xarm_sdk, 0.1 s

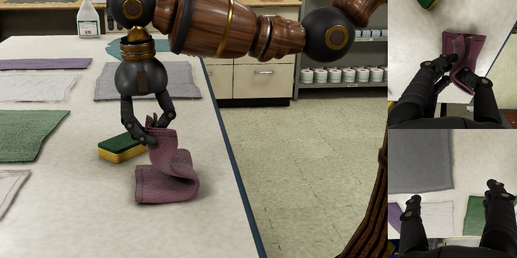R 699 -237 234, 0 0 -100, 0 100 0, 126, tips 0 -75 145, 23 74 147, 0 74 147, -23 74 147. L 627 289 102, -7 -1 -100, -99 -9 7, 3, tips 0 13 145, 23 2 145, 0 -7 148, -23 7 142. Camera 606 1095 433, -7 -93 -37, -100 8 -1
right.set_servo_cartesian([699.3, -236.7, 233.8, -180.0, -0.1, 180.0])
right.set_gripper_position(850)
right.move_thumb(0.0, -75.3, 145.1)
right.move_index(23.0, 73.6, 146.7)
right.move_middle(0.0, 73.6, 146.7)
right.move_ring(-23.0, 73.6, 146.7)
left.set_servo_cartesian([627.2, 289.3, 102.0, 176.2, -0.2, -85.0])
left.set_gripper_position(18)
left.move_thumb(0.0, 13.3, 144.6)
left.move_index(23.0, 2.2, 145.0)
left.move_middle(0.0, -7.1, 148.2)
left.move_ring(-23.0, 6.7, 141.9)

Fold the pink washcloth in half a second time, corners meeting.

right.set_servo_cartesian([698.9, -236.7, 234.0, -180.0, 0.0, 180.0])
left.set_servo_cartesian([625.2, 289.5, 94.5, 175.1, 0.0, -85.5])
left.set_gripper_position(0)
left.move_thumb(0.0, -17.2, 126.3)
left.move_index(23.0, 15.5, 137.4)
left.move_middle(0.0, 15.8, 136.6)
left.move_ring(-23.0, 13.8, 137.7)
